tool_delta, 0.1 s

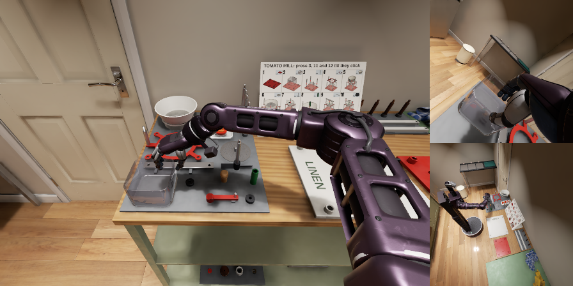R -127 404 365, -21 98 -1, -98 -21 -5, 34, tips 13 16 104, 18 62 105, 3 63 105, -10 63 102, -24 65 92. Base. Head -14 41. Camera 530, 0 66 75, 100 0 0

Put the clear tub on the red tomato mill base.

R501497510500500500499t500500501i500500500m500499500r500500500l500500500 B500500500
